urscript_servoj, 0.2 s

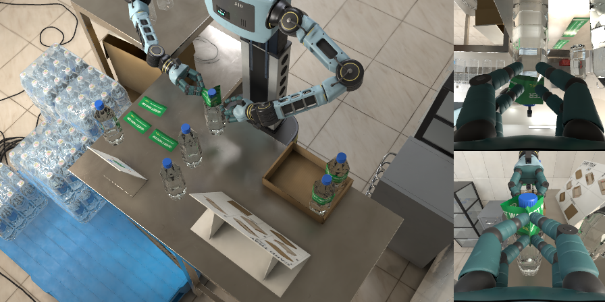R joints 35 53 -63 117 128 -33 12, 372 21 243, 1 98 -20, 100 -1 0, 0, tips 18 -7 132, 19 8 133, -19 9 132, -19 -6 132. L joints 51 80 -72 120 -50 49 12, 370 151 221, -1 -82 -57, 100 -1 -1, 16, tips 19 16 131, 19 -16 131, -19 -16 131, -19 16 131. Torso joints 842. Base. Camera 1164 836 1840, -35 -31 -88, -59 80 -5
servoj([0.6098, 0.9185, -1.1046, 2.0416, 2.2255, -0.5695, 0.2024]) # right
rq_move(255) # right
set_thumb([0.018, -0.007, 0.132]) # right
set_index([0.019, 0.008, 0.133]) # right
set_middle([-0.019, 0.009, 0.132]) # right
set_ring([-0.019, -0.006, 0.132]) # right
servoj([0.8819, 1.4035, -1.2502, 2.0992, -0.8730, 0.8586, 0.2090]) # left
rq_move(220) # left
set_thumb([0.019, 0.016, 0.131]) # left
set_index([0.019, -0.016, 0.131]) # left
set_middle([-0.019, -0.016, 0.131]) # left
set_ring([-0.019, 0.016, 0.131]) # left
set_torso([0.842])
set_base([0.000, 0.000, 0.0000])

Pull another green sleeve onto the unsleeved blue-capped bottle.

servoj([0.5175, 0.8762, -1.0480, 1.9862, 2.3035, -0.6036, 0.0704]) # right
set_thumb([0.018, -0.001, 0.130]) # right
set_index([0.019, -0.002, 0.129]) # right
set_middle([-0.019, 0.001, 0.129]) # right
set_ring([-0.019, 0.001, 0.129]) # right
servoj([0.8813, 1.4040, -1.2500, 2.0994, -0.8719, 0.8576, 0.2070]) # left
rq_move(219) # left
set_index([0.019, -0.016, 0.132]) # left
set_middle([-0.019, -0.016, 0.132]) # left
set_ring([-0.019, 0.016, 0.132]) # left
set_base([0.000, 0.000, 0.0002])
